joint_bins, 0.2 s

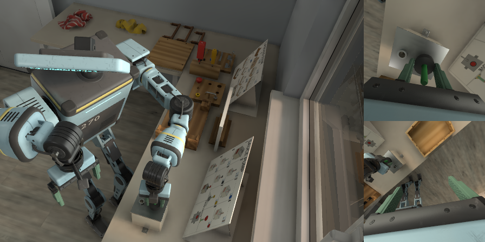R joints 0 141 39 91 136 -93 30, 450 -309 455, 0 0 -100, 0 -100 0, 110. L joints 109 -3 -93 67 89 -87 -165, 516 -71 136, 0 0 -100, 81 58 0, 46. Torso joints 445. Base. Camera 935 -489 1234, -42 54 -72, 74 67 7

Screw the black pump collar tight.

128 128 128 128 128 128 128 255 128 128 128 128 128 128 128 139 128 128 128 128
